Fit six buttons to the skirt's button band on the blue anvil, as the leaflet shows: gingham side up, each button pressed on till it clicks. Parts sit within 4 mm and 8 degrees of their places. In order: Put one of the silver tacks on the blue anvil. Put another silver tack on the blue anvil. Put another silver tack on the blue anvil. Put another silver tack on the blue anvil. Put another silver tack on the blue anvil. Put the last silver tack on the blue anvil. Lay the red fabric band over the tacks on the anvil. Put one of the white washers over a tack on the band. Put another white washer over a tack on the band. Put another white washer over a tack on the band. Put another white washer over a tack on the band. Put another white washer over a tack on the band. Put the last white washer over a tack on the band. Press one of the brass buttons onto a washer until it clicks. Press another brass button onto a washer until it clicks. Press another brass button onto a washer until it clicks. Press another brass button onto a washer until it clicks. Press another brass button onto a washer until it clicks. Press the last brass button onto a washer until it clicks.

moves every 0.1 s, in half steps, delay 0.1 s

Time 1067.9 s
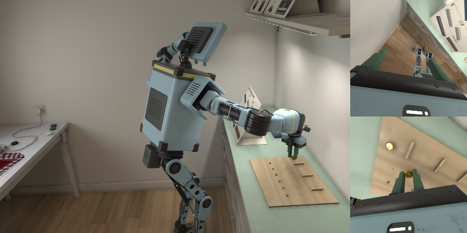C522 R641698576500600500562500422021e587623529 L531606762500600500550500414110e462586779

B502501573
B502501576
B502501579
B501501580
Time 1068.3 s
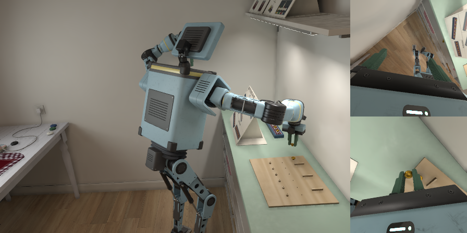C522 R653699617500600500580500440021e611623555 L500606769500600500571500429110e431586769

B501501580
B502501579
B502501577
B502501573
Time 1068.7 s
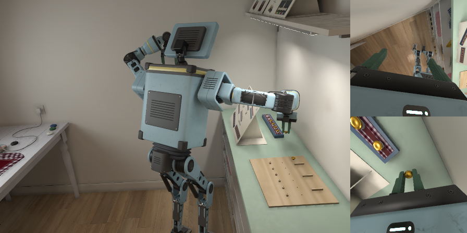C522 R655698652500600500591500458021e628623587 L472606768500600500584500446110e403586751

B501501568
B501501563
B501501557
B501501550
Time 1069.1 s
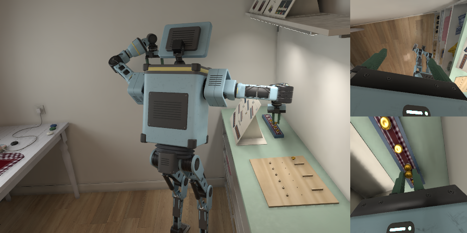C522 R649698686500600500598500478021e636623616 L447606762500600500593500464110e383586732

B501501541
B501500532
B501500524
B500500515
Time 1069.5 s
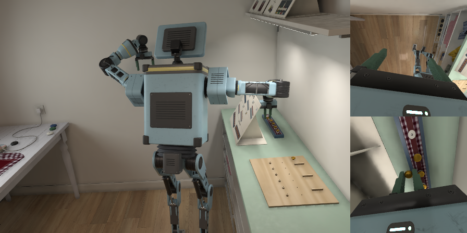C522 R643698705500600500599500489021e638623631 L433606757500600500597500475110e374586721

hold
hold
hold
hold
